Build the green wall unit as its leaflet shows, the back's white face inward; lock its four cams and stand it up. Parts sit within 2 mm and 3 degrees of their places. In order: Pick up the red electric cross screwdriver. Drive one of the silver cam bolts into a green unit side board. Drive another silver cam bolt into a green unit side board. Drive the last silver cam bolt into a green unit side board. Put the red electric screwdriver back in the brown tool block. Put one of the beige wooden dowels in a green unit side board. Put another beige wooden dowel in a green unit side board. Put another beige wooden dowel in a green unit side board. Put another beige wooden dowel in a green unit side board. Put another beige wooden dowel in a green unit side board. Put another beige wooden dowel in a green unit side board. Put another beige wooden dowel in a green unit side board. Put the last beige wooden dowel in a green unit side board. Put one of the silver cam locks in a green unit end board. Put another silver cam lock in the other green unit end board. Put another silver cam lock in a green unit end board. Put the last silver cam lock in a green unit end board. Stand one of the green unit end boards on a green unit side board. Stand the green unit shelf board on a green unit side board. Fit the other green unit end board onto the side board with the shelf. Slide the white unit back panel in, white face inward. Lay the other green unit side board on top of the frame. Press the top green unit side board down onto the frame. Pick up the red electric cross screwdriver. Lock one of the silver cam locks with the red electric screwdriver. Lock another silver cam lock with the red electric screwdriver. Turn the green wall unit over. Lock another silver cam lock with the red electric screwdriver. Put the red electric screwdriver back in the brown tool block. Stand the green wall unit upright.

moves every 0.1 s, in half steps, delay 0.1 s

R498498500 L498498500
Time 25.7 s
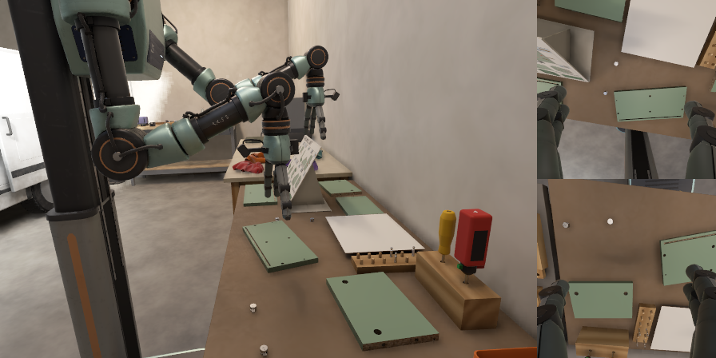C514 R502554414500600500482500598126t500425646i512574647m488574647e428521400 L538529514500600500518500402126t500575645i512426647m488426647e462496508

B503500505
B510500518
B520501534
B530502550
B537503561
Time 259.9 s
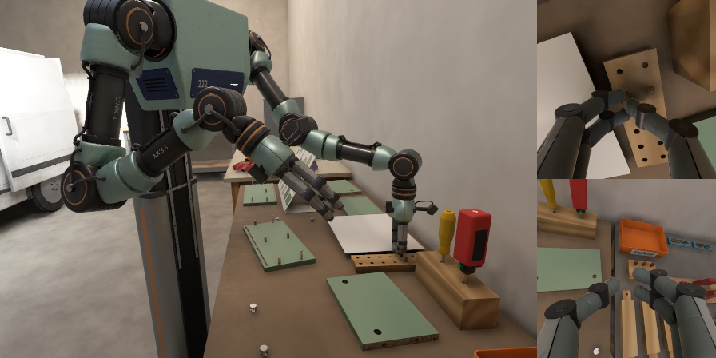C514 R520542369570567477501467406014t500484645i512515646m488515647e411538402 L584602445500600500469500405000t500507644i512491646m488498644e520523488

hold
L500480503
L500460503
L498442501t500492496i500512495
L498430501
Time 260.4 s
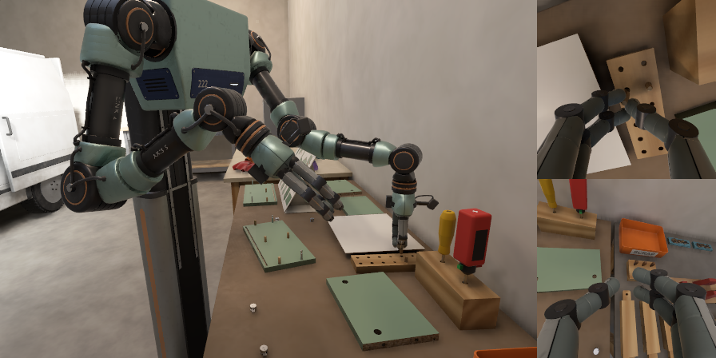C514 R520542369570567477501467406014t500484645i512515646m488515647e411538402 L584597445500600500469500405000t500507644i512491647m488498644e519524488

L498436501
L498448501
L498468501
hold
hold
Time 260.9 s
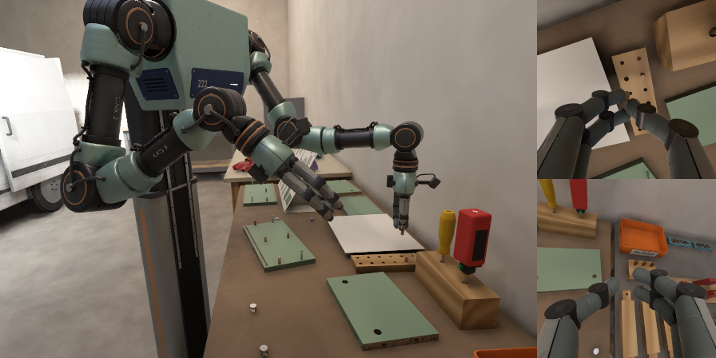C514 R520542369570567477501467406014t500484645i512515646m488515647e411538402 L584584445500600500469500405000t500507644i512491646m488498644e517525488

hold
B498500502
B490500508
B479499518
B468498528
B458498536
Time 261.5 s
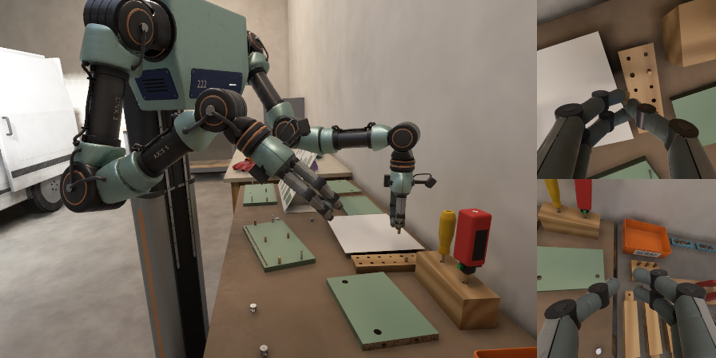C514 R520542372571568479504467406014t500484645i512515646m488515647e409538403 L582585449499600500471500404000t500507644i512491646m488498644e513525491

B449497543
B442496549
B438496553
B434496557
B433495558
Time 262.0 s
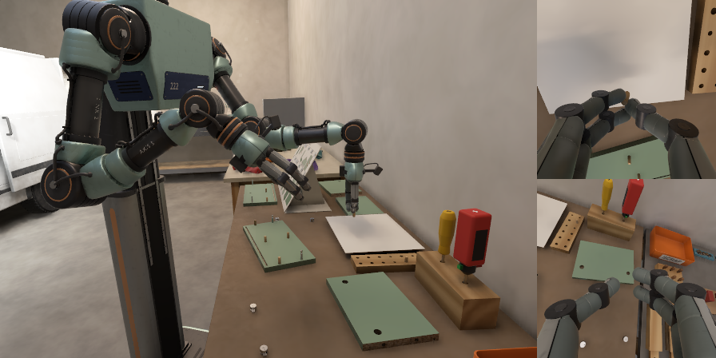C514 R510542397573567491519467408014t500484645i512515646m488515647e395538408 L558584484500600500488500401000t500507644i512491646m488498644e483525513

B433495558
B435495557
B438495554
B445496547
B452497541
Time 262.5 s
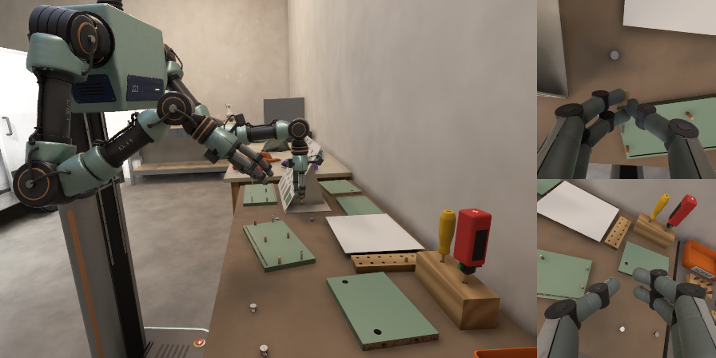C514 R492542426574567507538467414014t500484645i512515646m488515647e378538413 L521584520500600500509500400000t500507644i512491646m488498644e442525533

B462498534
B472499525
B481499516
hold
hold
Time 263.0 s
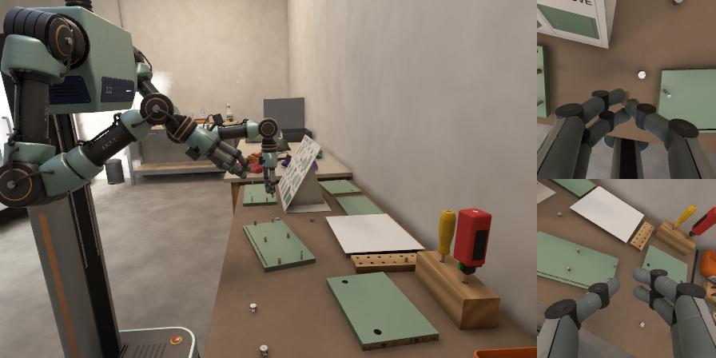C514 R479542439573567515548467419014t500484645i512515646m488515647e368538413 L498584536500600500520500402000t500507644i512491646m488498644e418525540

hold
hold
hold
hold
hold
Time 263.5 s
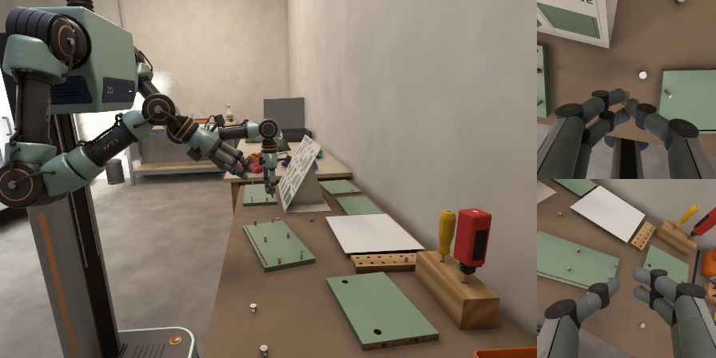C514 R480542439572567515548467419014t500484645i512515646m488515647e368538413 L498584536500600500520500402000t500507644i512491646m488498644e418525540

Lt500493497i500513494
hold
hold
hold
L487500528
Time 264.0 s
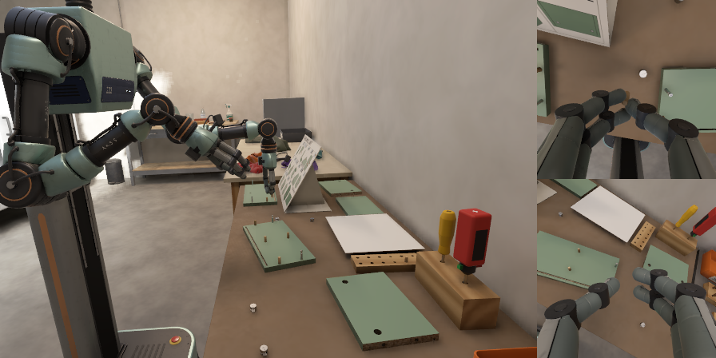C514 R480542439572567515548467419014t500484645i512515646m488515647e368538413 L498584536500600500520500402000t500507645i512491646m488498644e418525540

L476504557502500500500
L469508580
L465510595502500502500
L462510603504500502500
L463510601504498500500
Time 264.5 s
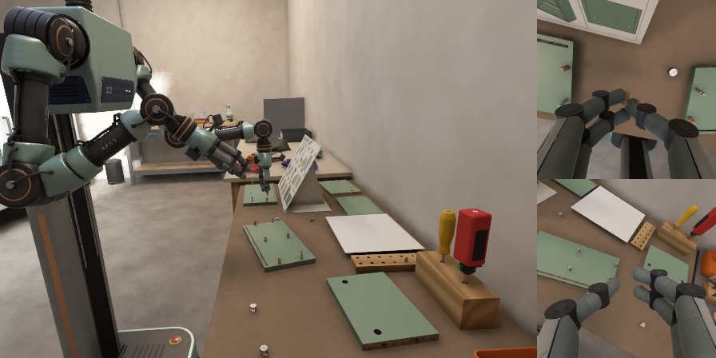C514 R480542439572567515548467419014t500484645i512515646m488515647e368538413 L492586552500600501520501402000t500507645i512491646m488498644e413530550

L461510601504498500500
L461508597504500500500
L461508599506500499500
L461510601506500499500
L461508597504500500500
